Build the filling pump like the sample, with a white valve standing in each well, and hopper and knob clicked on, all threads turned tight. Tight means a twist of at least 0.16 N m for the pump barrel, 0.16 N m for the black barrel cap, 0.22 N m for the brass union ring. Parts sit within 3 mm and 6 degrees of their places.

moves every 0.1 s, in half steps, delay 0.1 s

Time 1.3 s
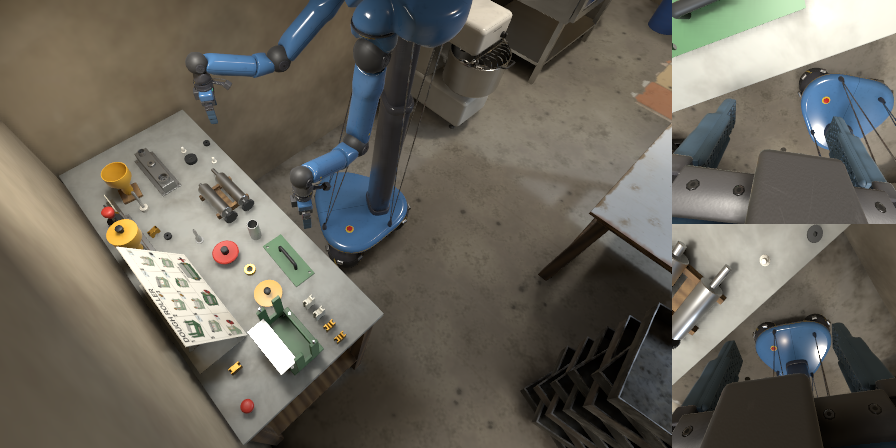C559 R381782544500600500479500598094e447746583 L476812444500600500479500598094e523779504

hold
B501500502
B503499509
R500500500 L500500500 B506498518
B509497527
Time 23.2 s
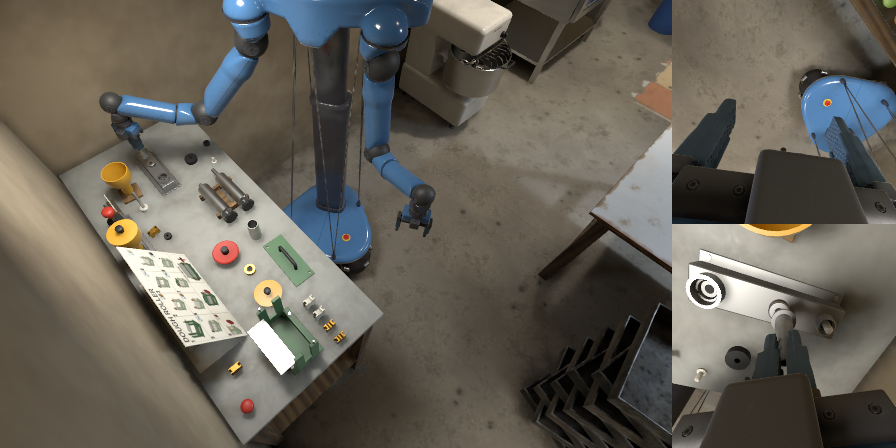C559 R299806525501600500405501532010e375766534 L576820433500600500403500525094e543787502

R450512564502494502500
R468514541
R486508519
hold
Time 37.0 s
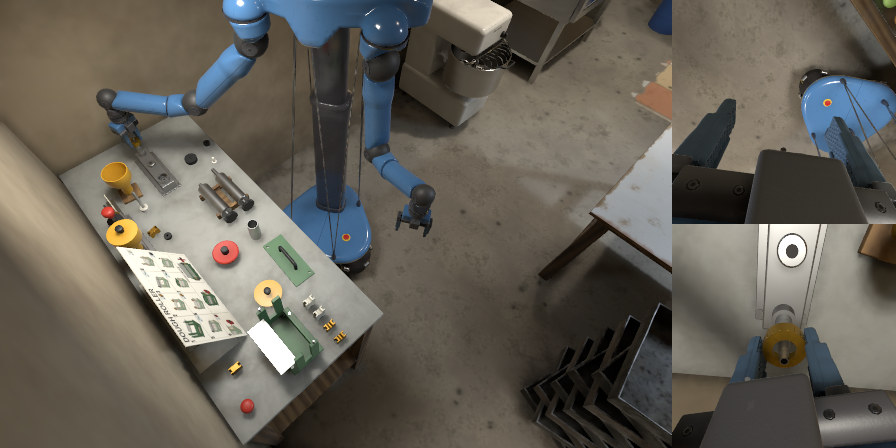C559 R291818535500600500450500413041e371762538 L576820433500600500403500525094e543787502

R502550500
R502536500
R500522500
R500510500
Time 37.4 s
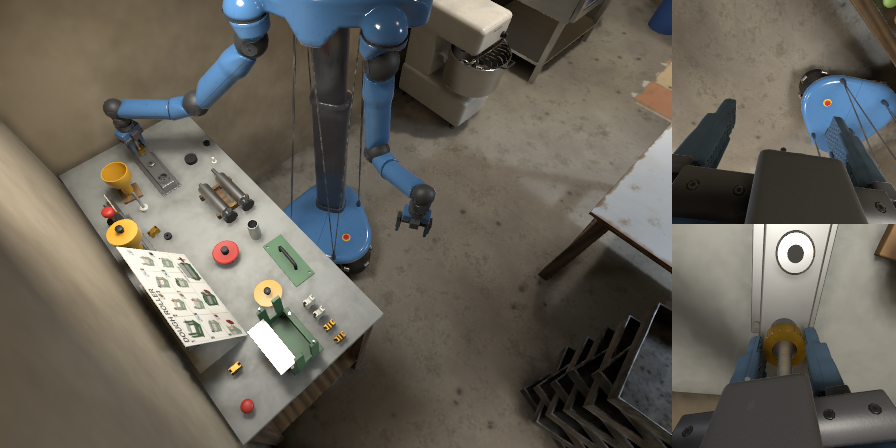C559 R291827535500600500450500413041e370762538 L576820433500600500403500525094e543787502

hold
hold
hold
R498500500500542500500
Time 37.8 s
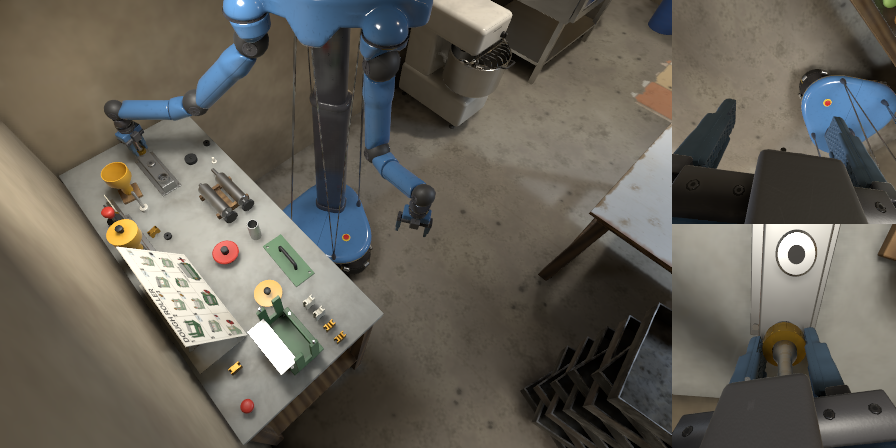C559 R291828535500600500450500413041e370762538 L576820433500600500403500525094e543787502

R498500500500586500500
R498500500500602500500
R498500500500604500500
R498500500500602500500
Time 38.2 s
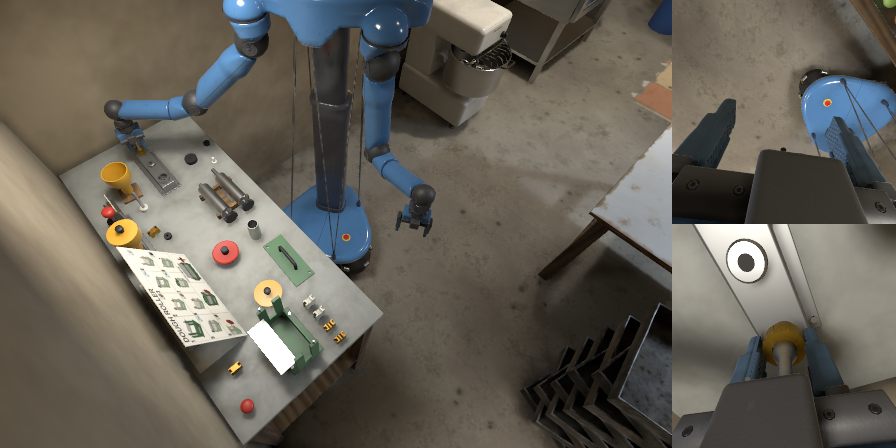C559 R291828535500600500409500459041e370762538 L576820433500600500403500525094e543787502

R498500500500602500500
R498500500500602500500
R498500500502602500500
R498500500502602500500
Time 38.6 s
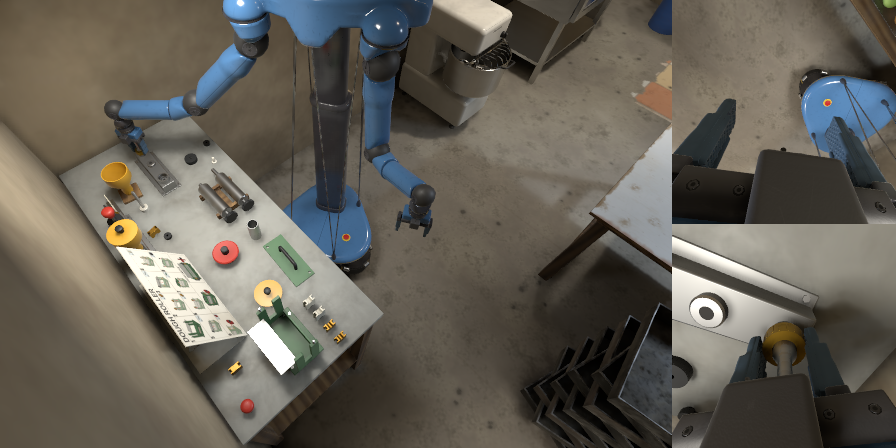C559 R291828535500600500410500544041e370762538 L576820433500600500403500525094e543787502

R498500500500602500500
R498500500500602500500
R498500500500604500500
R498500500500604500500
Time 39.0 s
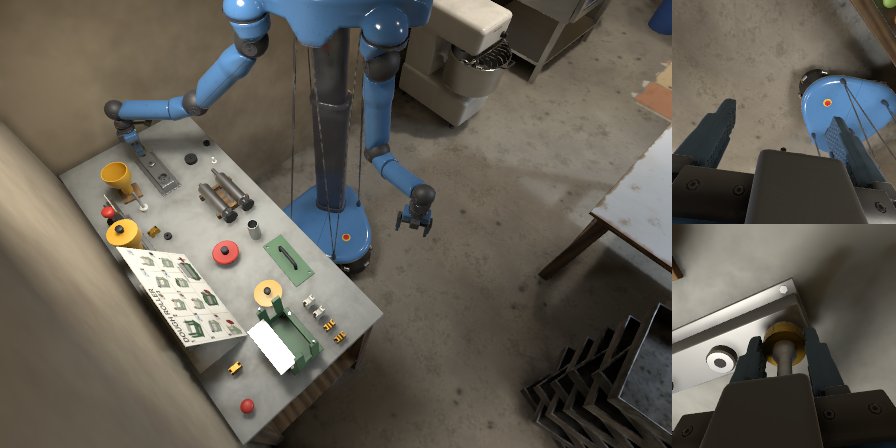C559 R291828535500600500459500591041e370762538 L576820433500600500403500525094e543787502

R498500500500602500500
R498500500500602500500
R498500500500602500500
R498498500500602500500
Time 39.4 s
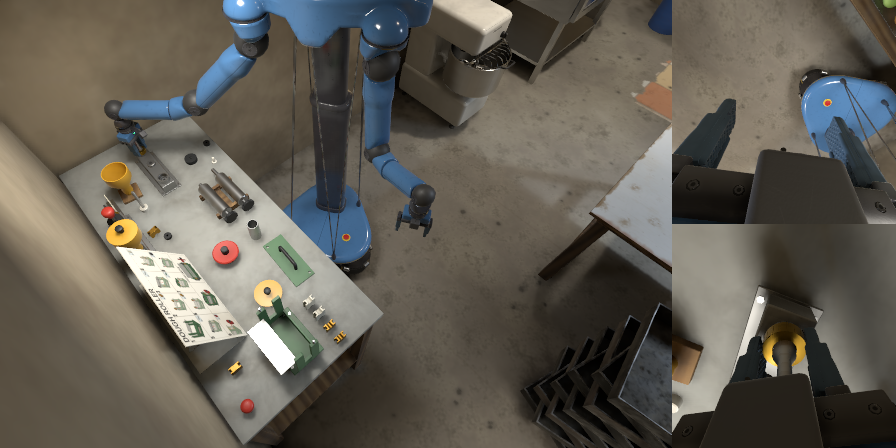C559 R291828535500600500536500593041e370762538 L576820433500600500403500525094e543787502

R498498500500604500500
R498498500500604500500
R498498500500602500500
R498498500500602500500
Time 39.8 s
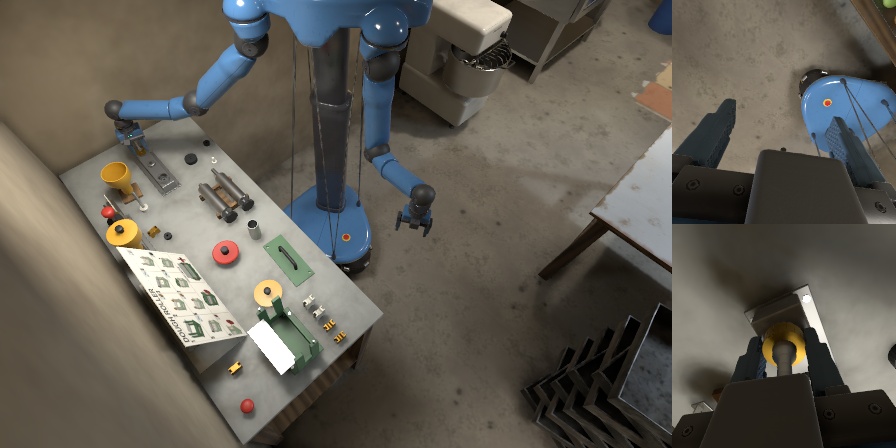C559 R291828535500600500592500540041e371762538 L576820433500600500403500525094e543787502

R498498500500602500500
R498498500500602498500
R498498500500602498500
R498498500500602500500
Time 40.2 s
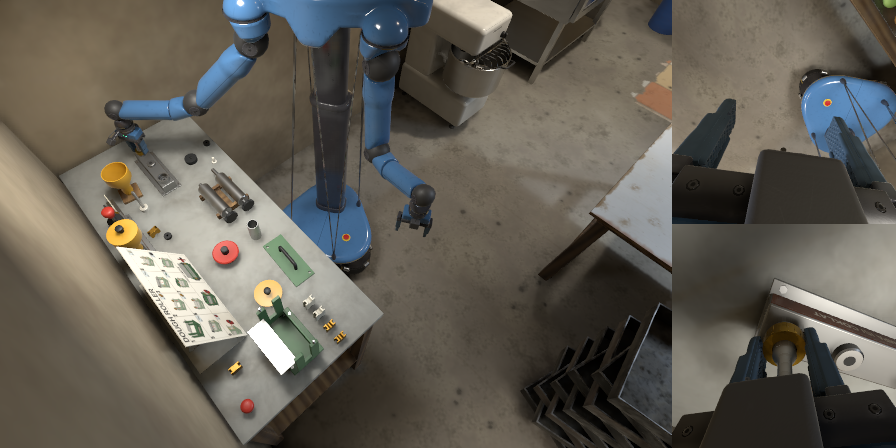C559 R291828535500600500589500455041e371762538 L576820433500600500403500525094e543787502

R498498500500602500500
R498498500500602500500
R498498500500596500500
R498498500500560500500
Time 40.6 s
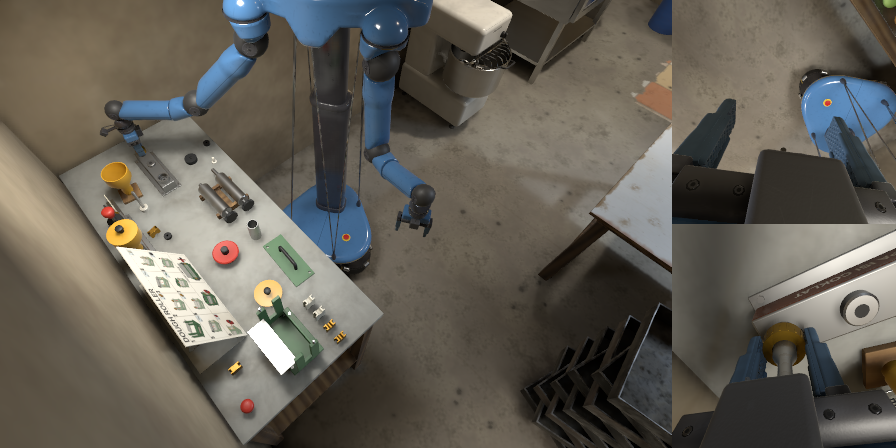C559 R291828535500600500533500406041e371762538 L576820433500600500403500525094e543787502

R498498500500520500500
hold
hold
R498498500500500500511
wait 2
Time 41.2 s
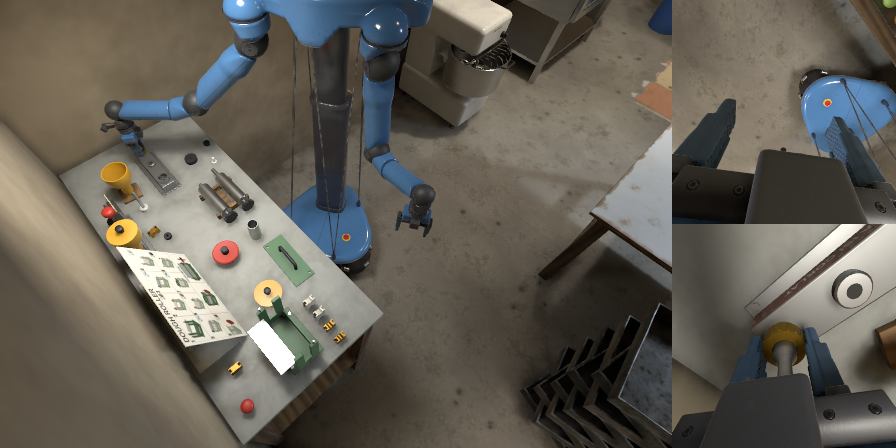C559 R291828535500600500524500403041e371762538 L576820433500600500403500525094e543787502

hold
hold
hold
R502498502500474500500
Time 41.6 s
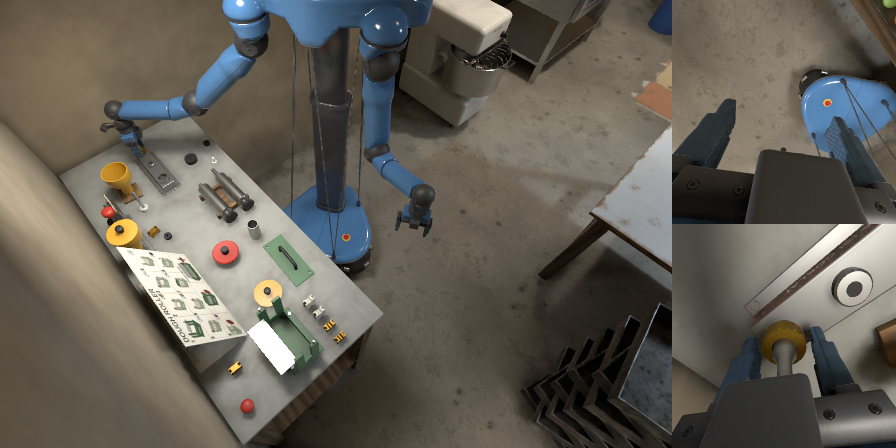C559 R291828535500600500524500403052e370762538 L576820433500600500403500525094e543787502

R502498502500430500500
R500500500500400498500
R500502500500392498500
R500500500498392500500
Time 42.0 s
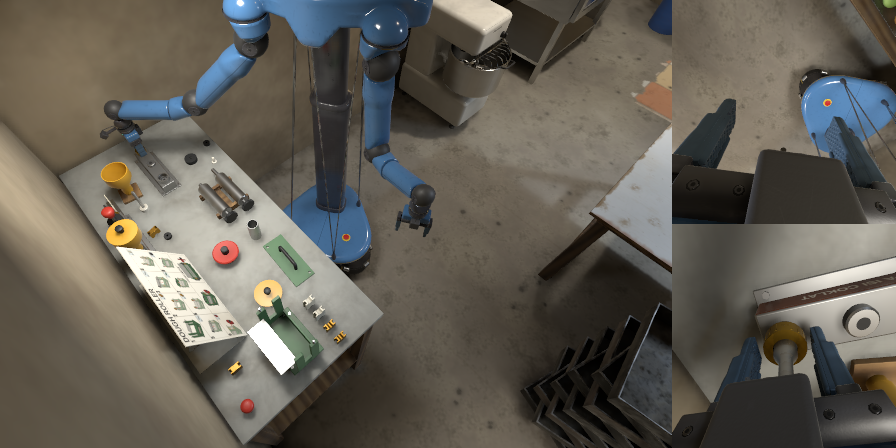C559 R291828535501600500572500431052e370762538 L576820433500600500403500525094e543787502

R500498500498392500500
R500498500500392500500
R500500500500392500500
R500500500500390500500
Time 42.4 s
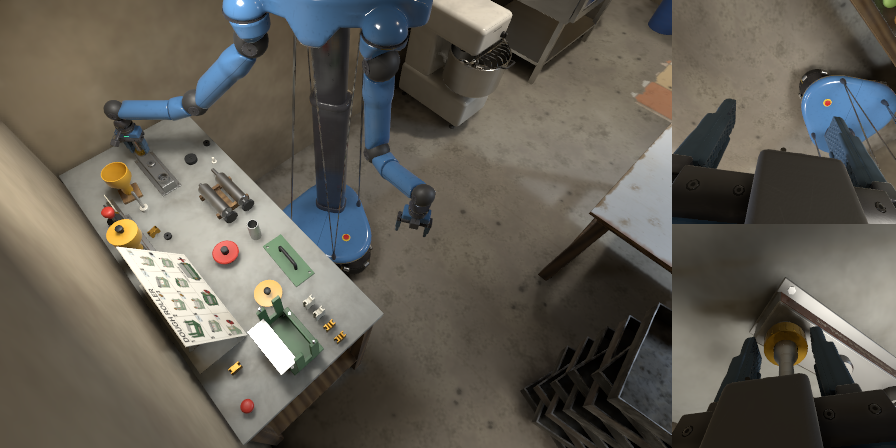C559 R291828535501600500599499517052e370762538 L576820433500600500403500525094e543787502

R500498500500390500500
R500500500500392500500
R500500500498392500500
R500500500498392500500
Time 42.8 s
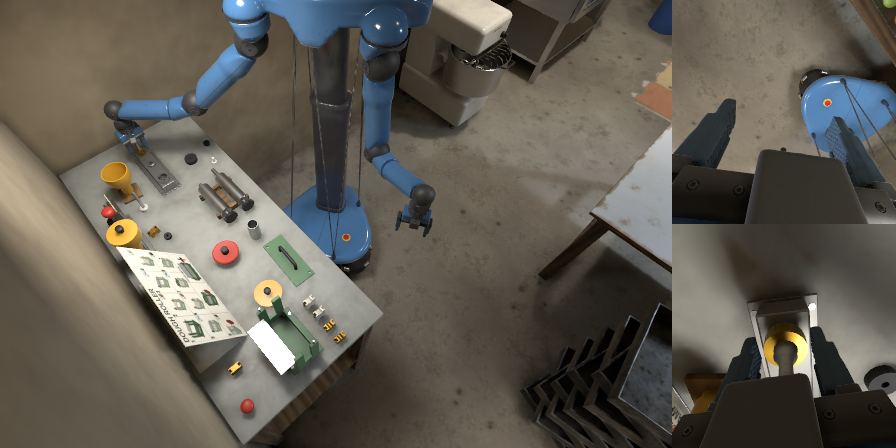C559 R291828535500600500562500579052e370762538 L576820433500600500403500525094e543787502

R500498500500392500500
R502500500500392500500
R500500500500392500500
R500500502500392500500
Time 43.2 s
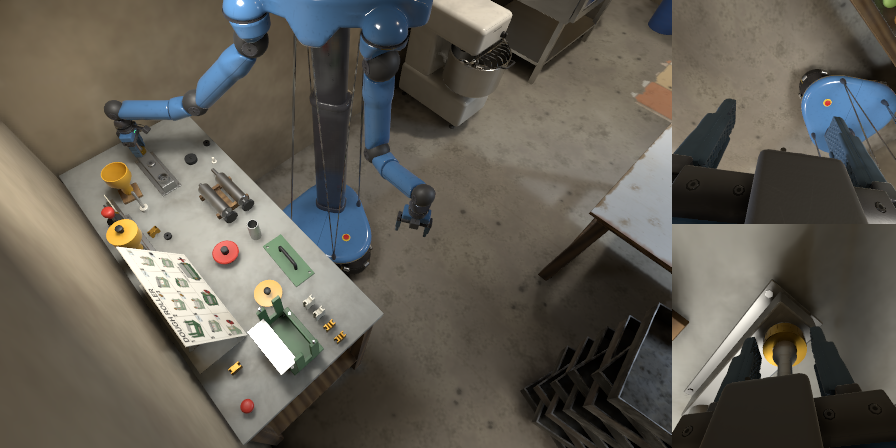C559 R291828535500600500483500599052e370762538 L576820433500600500403500525094e543787502

R500498500500390500500
R500500500500390500500
R500500500500392500500
R500498500500392500500
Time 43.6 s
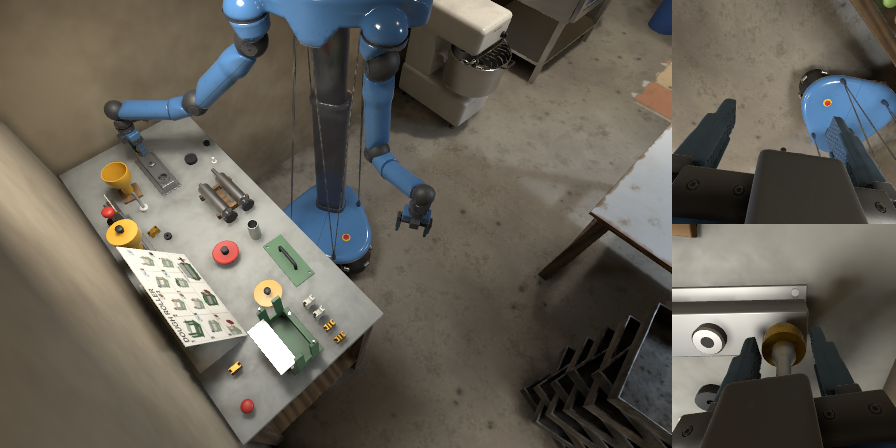C559 R291828535500600500410500544052e370762538 L576820433500600500403500525094e543787502

R500498500500392500500
R500500500500392500500
R500500500500390500500
R500500500500390500500
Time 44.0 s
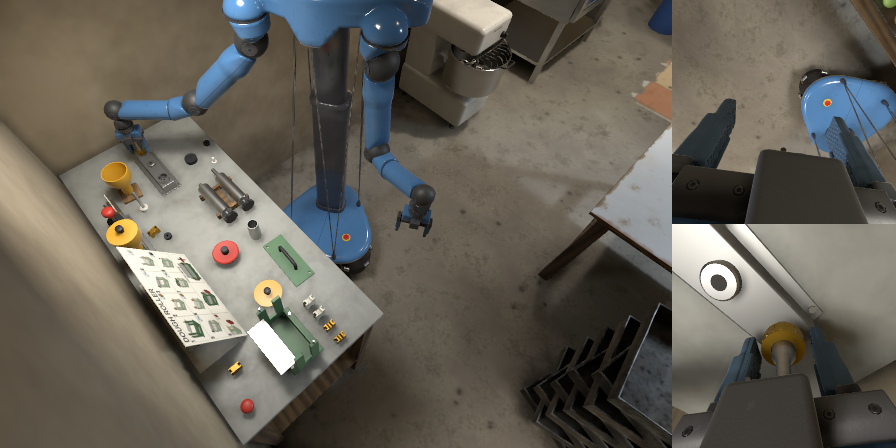C559 R291828535500600500407500463052e370762538 L576820433500600500403500525094e543787502

R500500500498392500500
R502500500498392500500
R500498502500392500500
R500500500500416500479
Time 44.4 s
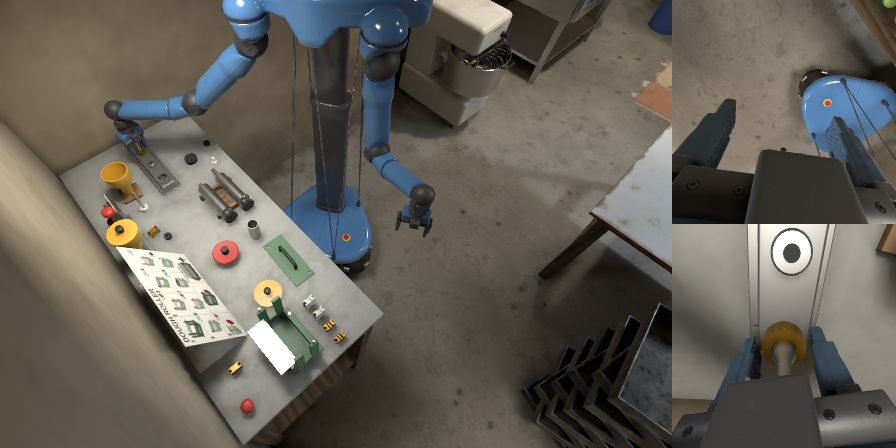C559 R291828535500600500456500410052e370762538 L576820433500600500403500525094e543787502

R500500500500460500500
hold
hold
hold
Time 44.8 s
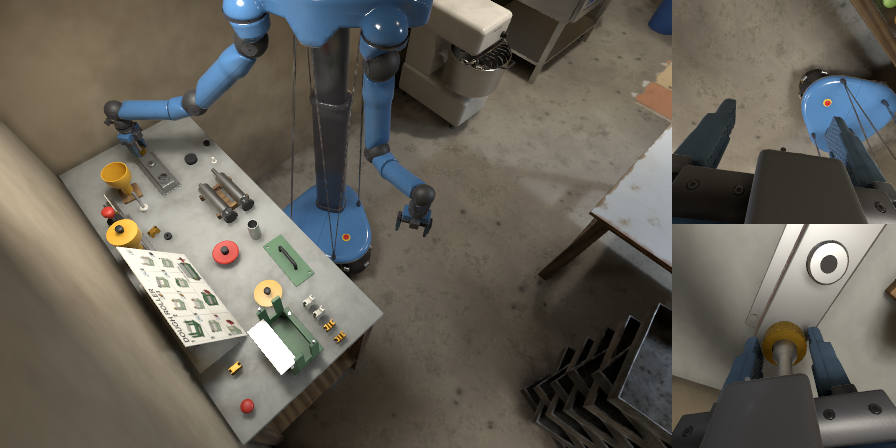C559 R291828535501600500483500402042e370761538 L576820433500600500403500525094e543787502

hold
R500498500500526500500
R500498500500570500500
R500498500500598500500
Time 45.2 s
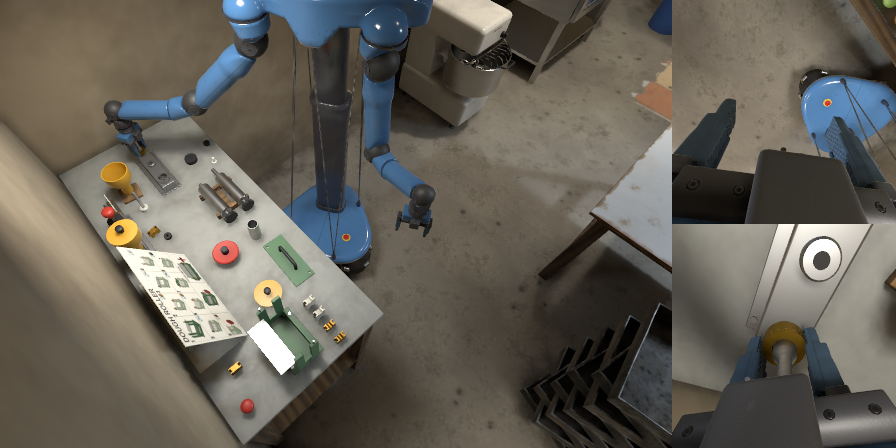C559 R291829535501600500458500409041e370762538 L576820433500600500403500525094e543787502

R500498500500608500500
R500498500500610500500
R500498500502608500500
R500498500502608500500
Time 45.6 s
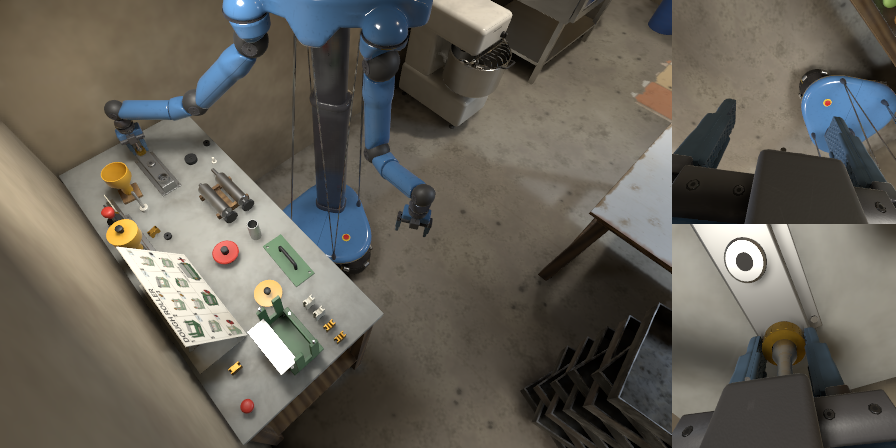C559 R291829535500600500408500460041e370762538 L576820433500600500403500525094e543787502

R500498498500608500500
R498498498500610500500
R498498500500610500500
R498498500500608500500
